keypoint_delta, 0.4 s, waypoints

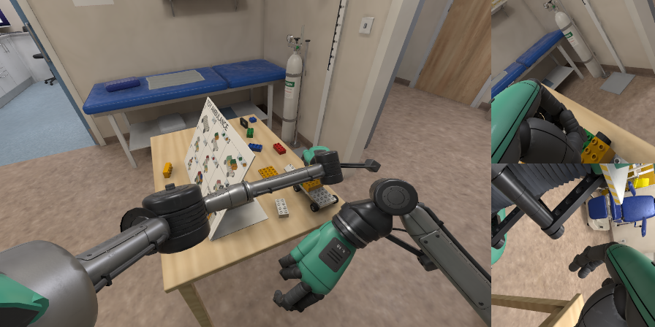R 74 414 172, -38 88 29, -60 0 -80, 76, tips 15 1 124, 24 92 125, 6 92 125, -10 40 66, -21 39 60. L 220 454 515, 12 94 32, -10 33 -94, 0, tips 29 -51 84, 17 -50 125, 6 -45 80, -10 -40 72, -24 -39 71. Base. Head 20 32. Camera 558, -3 63 78, 100 5 0

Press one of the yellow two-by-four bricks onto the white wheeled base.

R500500500503500504497500496t500500500i500500500m500501500r500500500l500500499 L500508500t493507498i500501500m501501495r500500495l501501490 B500500500 E499500
